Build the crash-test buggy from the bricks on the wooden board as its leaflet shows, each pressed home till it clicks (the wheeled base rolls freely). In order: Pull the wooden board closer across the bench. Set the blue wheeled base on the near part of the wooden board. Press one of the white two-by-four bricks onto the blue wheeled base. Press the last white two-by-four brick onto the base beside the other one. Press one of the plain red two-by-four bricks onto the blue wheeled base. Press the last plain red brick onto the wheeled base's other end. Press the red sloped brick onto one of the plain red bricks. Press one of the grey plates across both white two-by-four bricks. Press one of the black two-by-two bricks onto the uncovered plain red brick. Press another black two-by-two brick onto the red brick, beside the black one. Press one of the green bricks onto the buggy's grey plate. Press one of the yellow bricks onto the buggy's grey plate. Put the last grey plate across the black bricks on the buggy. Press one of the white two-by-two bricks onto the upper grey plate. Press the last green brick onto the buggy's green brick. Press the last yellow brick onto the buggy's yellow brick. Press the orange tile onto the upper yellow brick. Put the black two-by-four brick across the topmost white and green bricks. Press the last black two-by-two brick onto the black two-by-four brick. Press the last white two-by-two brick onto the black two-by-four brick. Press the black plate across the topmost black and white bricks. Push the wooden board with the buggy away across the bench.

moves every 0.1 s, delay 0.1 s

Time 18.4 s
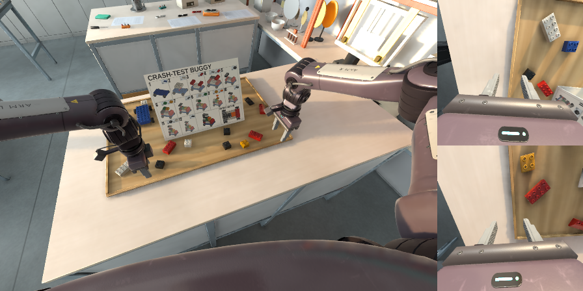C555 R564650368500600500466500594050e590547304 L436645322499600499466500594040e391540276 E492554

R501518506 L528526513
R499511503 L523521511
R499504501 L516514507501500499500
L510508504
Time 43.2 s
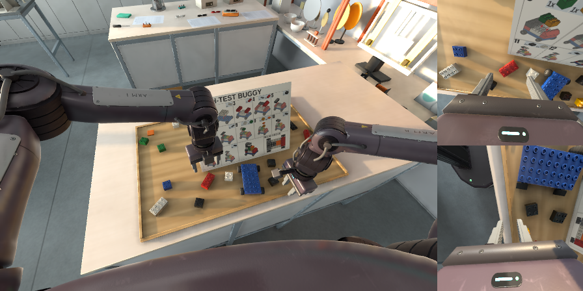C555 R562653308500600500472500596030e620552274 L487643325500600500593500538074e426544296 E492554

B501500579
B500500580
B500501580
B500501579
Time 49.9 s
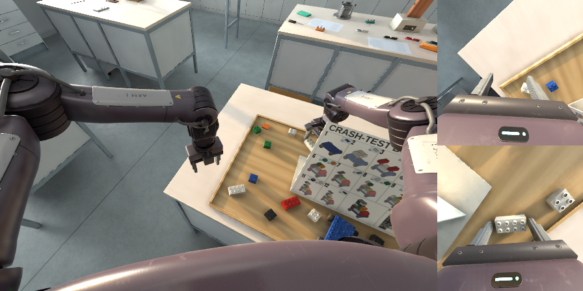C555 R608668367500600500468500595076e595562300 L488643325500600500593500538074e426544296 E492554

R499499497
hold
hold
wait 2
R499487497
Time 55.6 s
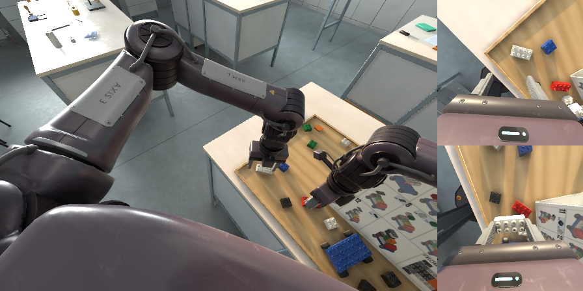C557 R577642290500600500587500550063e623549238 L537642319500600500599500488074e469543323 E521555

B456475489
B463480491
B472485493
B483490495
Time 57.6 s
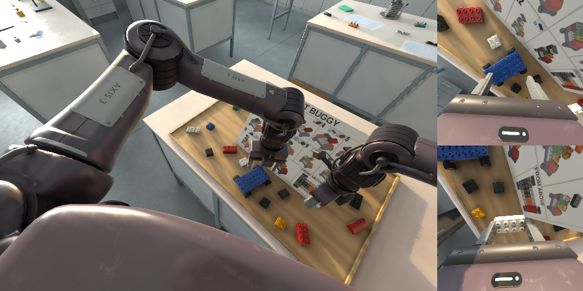C557 R577643290500600500587500550063e621549239 L536643319499600500599501488074e467543324 E521555

hold
hold
hold
hold
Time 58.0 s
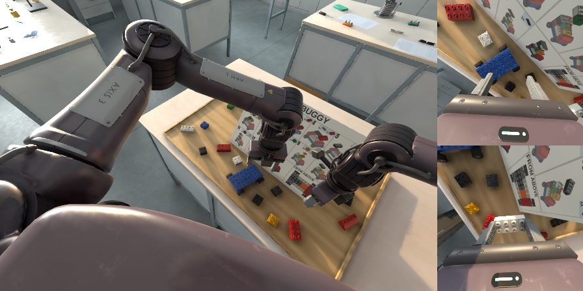C557 R576642290500600500587500550063e622549239 L536643319500600500599500488074e468543323 E521555

hold
hold
hold
hold
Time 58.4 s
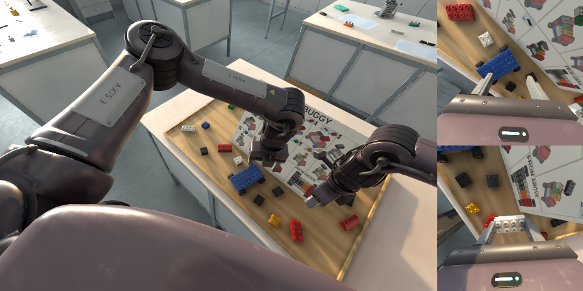C557 R578642290500600500587500550063e623549237 L537643319500600500599500488074e469543323 E521555

hold
R489500505 L488501508500500500506
R481502510 L479503516
R471504517e484498533 L469505525
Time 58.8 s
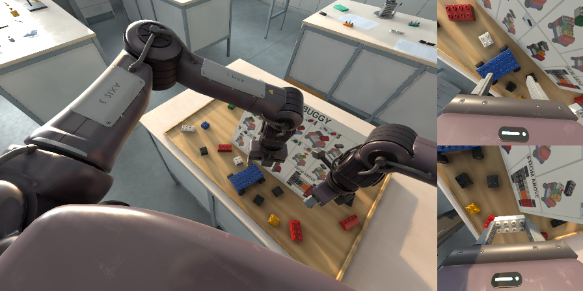C557 R576643291500600500587500550063e622549240 L535643320499600500599501488074e468543324 E521555

R463505522e478493541 L461506531
R458506524e472500543 L457506535
R457507524e470505540 L457506534
R457507525 L457507533
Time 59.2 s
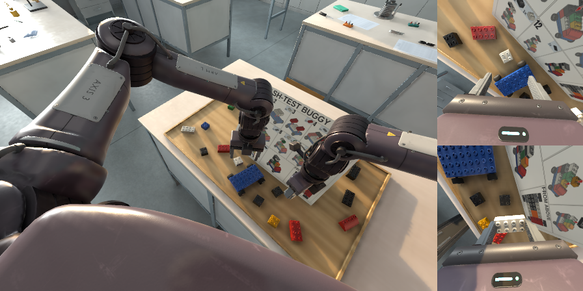C557 R562646299500600500587500550063e613549255 L520646333500600500599500488080e455543326 E521555

R457505525 L459505533
R457506524 L459506534
R458506524 L459506534e478499498
R461506523e461506525 L458507533e482499498
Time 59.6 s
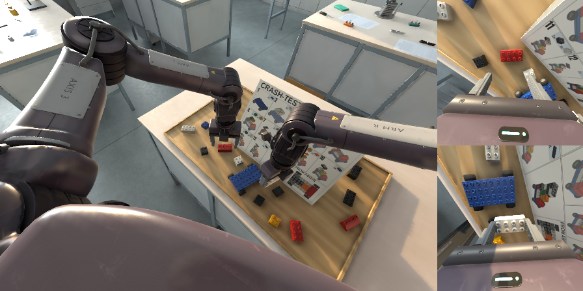C557 R543648311500600500587500550063e598552271 L502648348500600500599500488080e441543325 E521555

R465505520e463505520 L459506533
R473508515e469507515 L459506533e486509499
R482512510 L460506533e487513499
R491511505 L460506533
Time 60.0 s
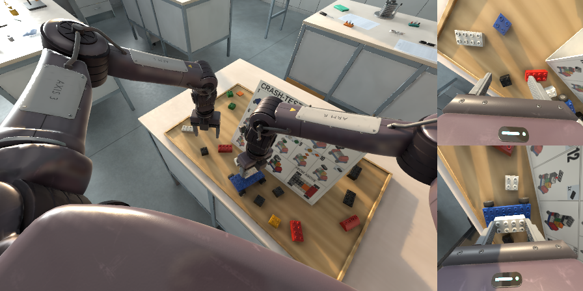C557 R528652320500600500587500550063e583555279 L484652364500600500599500488080e433544324 E521555

R498509501 L462505532
L466505528e501514501
L472504523e504516501
L480502516e505510501
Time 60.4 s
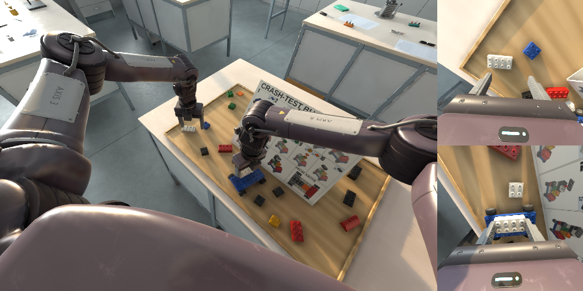C557 R525656322500600500587500550063e579557280 L467655378500600499599500488080e430548323 E521555

Re497500501 L487500509e507504502
R500500498 L494499503
hold
hold
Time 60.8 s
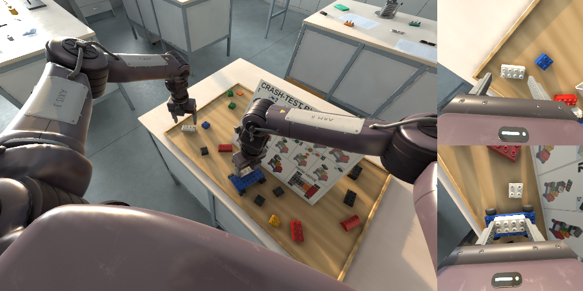C557 R525655322500600500587500550063e579557280 L461655384500600500599500488080e431550323 E521555

hold
hold
L500499498
R502499498 L501499498
R504499497 L502499496
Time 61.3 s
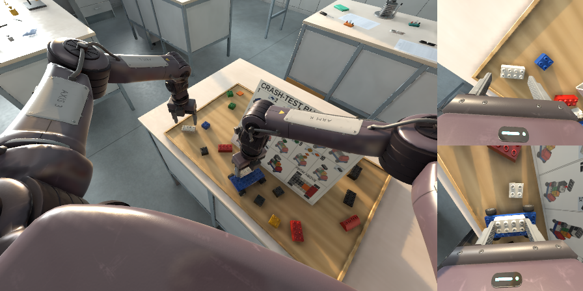C557 R525656322500600500587500550063e579557281 L461656384500600500599500488080e431551324 E521555

L503499496
hold
hold
hold
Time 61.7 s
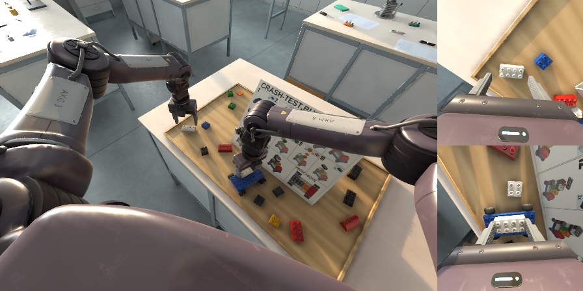C557 R526656322500600500587500550063e580557280 L461656383500600500599500488080e431551324 E521555

L502507497
L504516496
L503519496
L502517498
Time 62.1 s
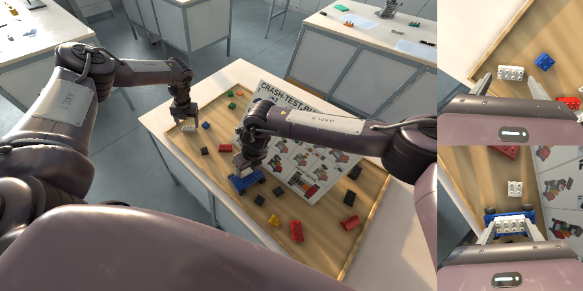C557 R526656322500600500587500550063e580557280 L462661383500600500599500488080e432553324 E521555

L501513498
L501510497501500500471
L500506498
hold
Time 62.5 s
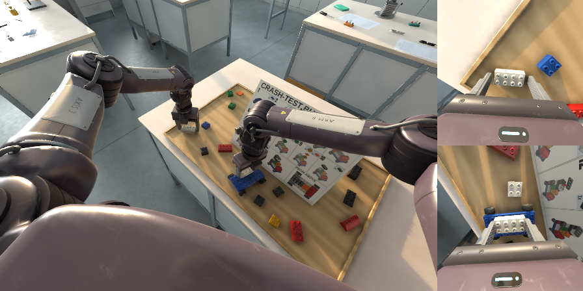C557 R526656321500600500587500550063e580557280 L463667382500600500599500488080e434557324 E521555

L500499499
hold
hold
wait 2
R500503497
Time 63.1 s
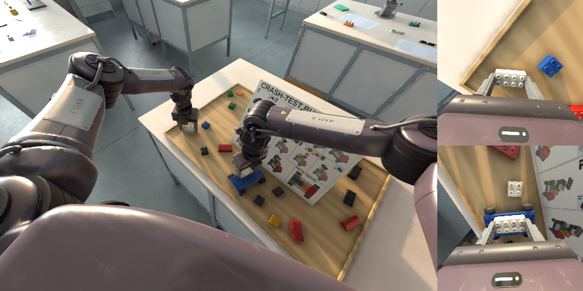C557 R526656321500600500587500550063e580557280 L463667383500600500599500488062e434558324 E521555

R500505497500499500500
R500504497
hold
R501500498
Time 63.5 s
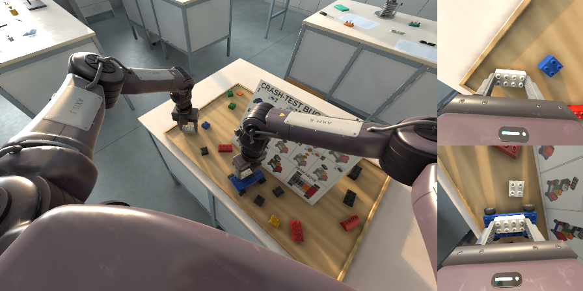C557 R526657321500600500586500550063e580558280 L463667383500600500599500488062e434557324 E521555

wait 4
R501500498
R501501498
hold
R500502498
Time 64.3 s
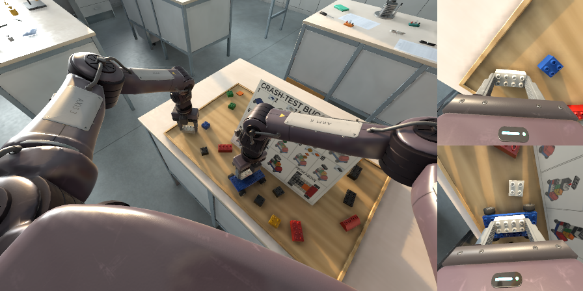C557 R526658321500600500586500550063e580558280 L463667383500600500599500488062e434557324 E521555

R500505498
R501507499
R501512499
R501517499
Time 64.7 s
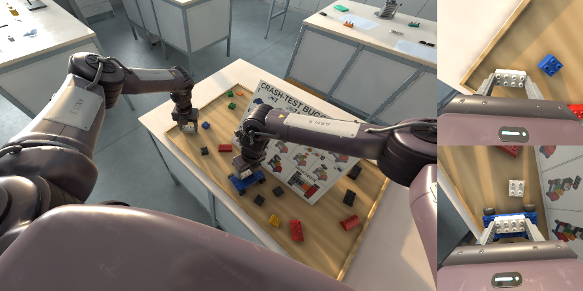C557 R526659322500600500586500550063e579559281 L463667383500600500599500488062e434558325 E521555

R501516499
R502514499
hold
hold
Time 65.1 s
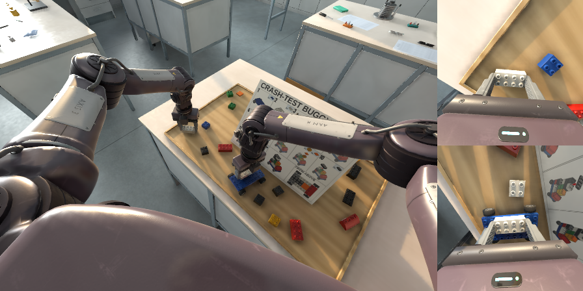C557 R526660322500600500586500551063e579560282 L463667384500600501599500488062e435558326 E521555

R501507499
R501502500500500500511
R501500500
L500499498
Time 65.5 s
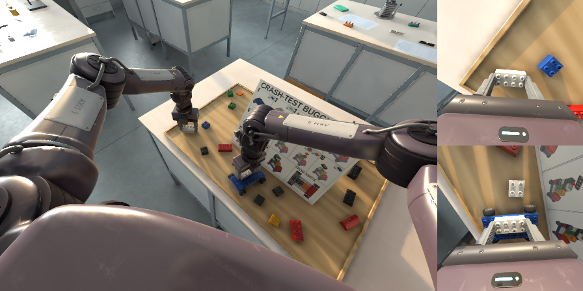C557 R526660322500600500586500551063e579560281 L463667383500600500599500488062e435558325 E521555

hold
R500500498
hold
hold
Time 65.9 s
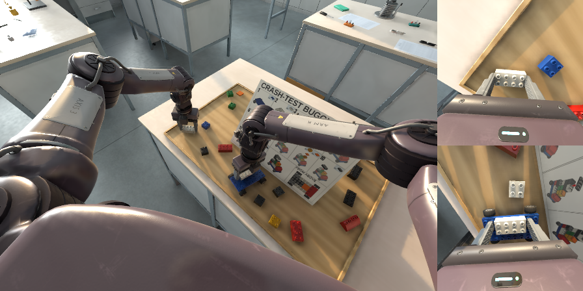C557 R526660321500600500586500551074e579560280 L463667383500600500599500488062e434557324 E521555

hold
hold
R501488498 L500489498
R502478497500500500506 L501479497
R506477491500497500500e510484497 L507472491500499500500
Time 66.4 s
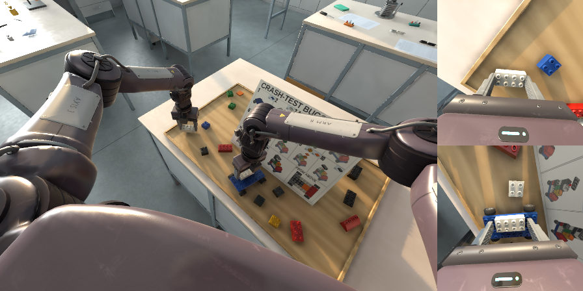C557 R526656321500600500586500551074e580559280 L463664382500600501599500488062e433556324 E521555

R512481483500492500500 L514472483500497500500
R519490475500487500500 L523480474500493500500
R524499469500484500500 L532489466499491500500
R526504467500484500500 L536494463499491500500
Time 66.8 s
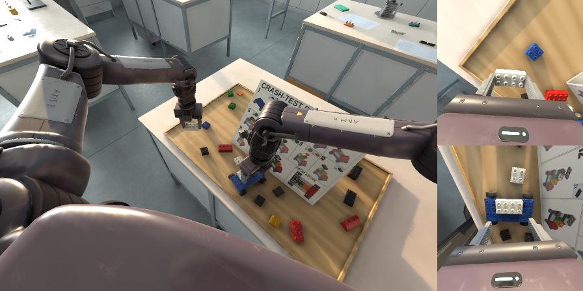C557 R532650313500600500578500563080e588553277 L470655374500600501600500495062e428550323 E521555

R526504467500483500500e514500492 L536495463500491500500e507499502
R526504467500483500500e525494482 L534496463500491500500
R526504467500483501500 L534496463500491500500
R525504466500483500500 L535495462499490500500
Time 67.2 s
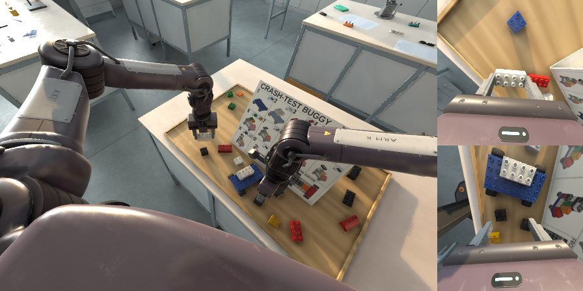C557 R543653299500600500559500580080e600551270 L485654359500600501600500509062e429550323 E521555

R525503467500483500500 L536494463500490500500
R526504467500483500500 L535495463500491500500e521502504
R526504467500483500500 L535495462500491500500e524502504
R525503468500484500500 L535495463500491500500e526502503
